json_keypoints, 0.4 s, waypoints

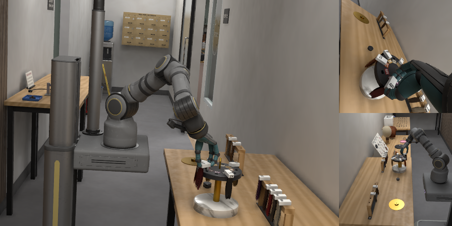R 340 -362 168, 3 -1 -100, 83 56 2, 31, tips 14 16 104, 18 60 105, 3 60 106. Base. Camera 89 -1733 594, 9 98 -19, 99 -7 8
{"arm": {"points": [336.7, -361.0, 287.8, 319.0, -376.8, 167.4, 361.2, -348.2, 168.3], "thumb": [14.1, 16.4, 104.3], "index": [18.0, 60.1, 105.2], "middle": [3.3, 60.0, 105.8]}, "base": [0.0, 0.0, 0.000]}

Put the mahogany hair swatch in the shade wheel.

{"arm": {"points": [337.4, -359.4, 277.1, 326.4, -372.3, 156.9, 356.3, -351.3, 157.5], "thumb": [14.1, 30.4, 101.3], "index": [17.7, 51.3, 103.3], "middle": [3.1, 54.3, 103.8]}, "base": [0.0, -0.1, 0.000]}
